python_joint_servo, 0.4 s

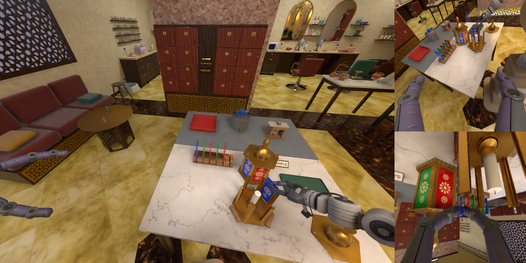R joints 34 83 -98 112 26 -13 -19, 365 -413 192, 76 23 -61, -26 97 4, 0, tips 0 -7 145, 0 7 146. L joints 7 75 26 122 -75 36 144, 322 299 480, 28 -78 -56, -96 -21 -19, 126, tips 0 75 146, 0 -74 147. Torso joints 684. Base. Camera 98 -13 765, 77 -12 -63, -15 -99 0
right.servo_j([0.594, 1.449, -1.718, 1.947, 0.456, -0.228, -0.334])
right.gripper.move(0.000)
right.move_thumb(0.000, -0.007, 0.145)
right.move_index(0.000, 0.007, 0.146)
left.servo_j([0.122, 1.317, 0.455, 2.133, -1.316, 0.633, 2.509])
left.gripper.move(0.126)
left.move_thumb(0.000, 0.075, 0.146)
left.move_index(0.000, -0.074, 0.147)
torso.move(0.684)
base.move(0.000, 0.000, 0.000)

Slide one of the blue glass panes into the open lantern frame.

right.servo_j([0.552, 1.374, -1.730, 1.856, 0.508, -0.212, -0.337])
right.move_thumb(0.000, 0.015, 0.131)
right.move_index(0.000, -0.027, 0.123)
